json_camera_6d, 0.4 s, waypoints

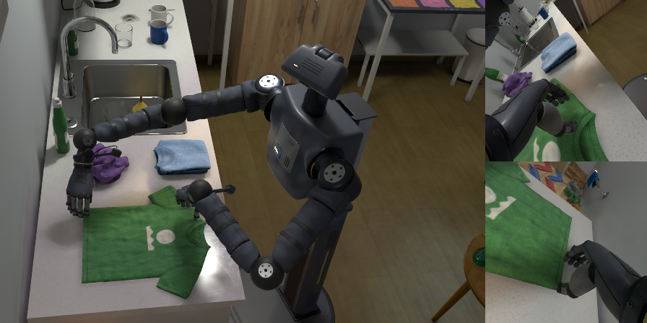R -503 147 1843, -11 74 67, 0 67 -74, 46, tips 15 17 124, 21 77 126, 4 78 125, -12 78 122, -27 80 109. L -162 162 1880, -11 74 67, 29 66 -69, 46, tips 15 -17 124, 21 -77 125, 4 -78 125, -12 -79 122, -28 -80 109. Base. Camera 1434, 11 -74 -66
{"right": {"position": [-0.503, 0.147, 1.843], "rotation": [0.994, 0.083, 0.072, -0.002, 0.669, -0.743], "gripper": 0.046, "thumb": [0.015, 0.017, 0.124], "index": [0.021, 0.077, 0.126], "middle": [0.004, 0.078, 0.125], "ring": [-0.012, 0.078, 0.122], "little": [-0.027, 0.080, 0.109]}, "left": {"position": [-0.162, 0.162, 1.880], "rotation": [0.951, -0.117, 0.286, 0.289, 0.664, -0.690], "gripper": 0.046, "thumb": [0.015, -0.017, 0.124], "index": [0.021, -0.077, 0.125], "middle": [0.004, -0.078, 0.125], "ring": [-0.012, -0.079, 0.122], "little": [-0.028, -0.080, 0.109]}, "base": [0.000, 0.000, 0.000]}

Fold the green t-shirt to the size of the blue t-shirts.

{"right": {"position": [-0.504, 0.162, 1.855], "rotation": [0.994, 0.080, 0.077, 0.004, 0.670, -0.742], "gripper": 0.046, "thumb": [0.015, 0.016, 0.124], "index": [0.021, 0.077, 0.126], "middle": [0.004, 0.078, 0.125], "ring": [-0.012, 0.079, 0.122], "little": [-0.027, 0.080, 0.110]}, "left": {"position": [-0.166, 0.171, 1.902], "rotation": [0.958, -0.100, 0.268, 0.264, 0.667, -0.697], "gripper": 0.046, "thumb": [0.015, -0.016, 0.124], "index": [0.021, -0.077, 0.125], "middle": [0.004, -0.077, 0.125], "ring": [-0.012, -0.079, 0.121], "little": [-0.028, -0.080, 0.109]}, "base": [0.000, 0.000, -0.001]}
